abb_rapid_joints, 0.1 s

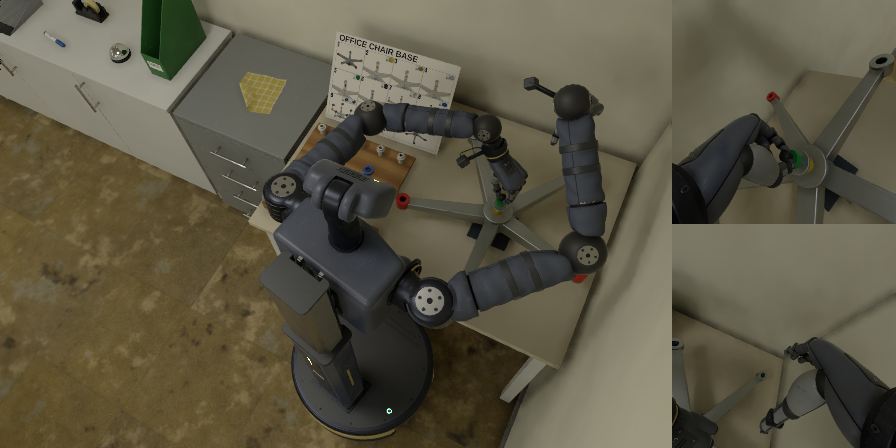R joints 107 38 -70 81 -107 95 -141, 618 -218 1177, 0 0 -100, 100 0 0, 96, tips 15 -12 123, 21 106 124, 4 106 125, -13 107 122, -28 104 102. L joints 86 3 -81 73 104 -66 -33, 488 -162 947, 0 -1 -100, 18 98 -1, 2, tips 16 -35 123, 16 -59 125, 7 -45 63, -10 -43 56, -22 -41 51. Torso joints 618. Base. Camera -303 -423 2300, 29 37 -88, 65 -76 -11
T_ROB_R: MoveAbsJ [106.7,38.5,-69.5,81.3,-106.8,94.8,-140.8], vmax, fine, tool0;
T_ROB_R: g_MoveTo 96.0;
T_ROB_R: Set_thumb [15.0,-12.1,123.1];
T_ROB_R: Set_index [21.1,105.7,124.2];
T_ROB_R: Set_middle [4.0,106.3,125.3];
T_ROB_R: Set_ring [-12.5,106.7,121.6];
T_ROB_R: Set_little [-28.2,104.4,102.2];
T_ROB_L: MoveAbsJ [86.3,2.7,-80.6,73.4,103.5,-65.6,-33.4], vmax, fine, tool0;
T_ROB_L: g_MoveTo 2.1;
T_ROB_L: Set_thumb [15.6,-35.1,123.1];
T_ROB_L: Set_index [15.7,-59.5,124.8];
T_ROB_L: Set_middle [6.6,-45.0,62.7];
T_ROB_L: Set_ring [-10.3,-42.6,55.9];
T_ROB_L: Set_little [-21.7,-41.4,51.0];
Set_torso [617.9];
Set_base [0.0,0.0,0.0];

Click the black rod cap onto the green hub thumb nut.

T_ROB_R: MoveAbsJ [106.6,38.4,-69.5,80.6,-106.8,94.6,-141.3], vmax, fine, tool0;
T_ROB_R: Set_thumb [14.9,-12.0,123.1];
T_ROB_L: MoveAbsJ [85.7,2.1,-81.1,72.3,103.4,-65.9,-34.1], vmax, fine, tool0;
T_ROB_L: g_MoveTo 0.0;
T_ROB_L: Set_thumb [22.9,-77.6,98.2];
T_ROB_L: Set_index [25.7,-17.2,97.9];
T_ROB_L: Set_middle [6.5,-44.5,62.9];
T_ROB_L: Set_ring [-10.5,-42.9,55.7];
T_ROB_L: Set_little [-21.1,-40.8,51.5];
Set_torso [616.8];
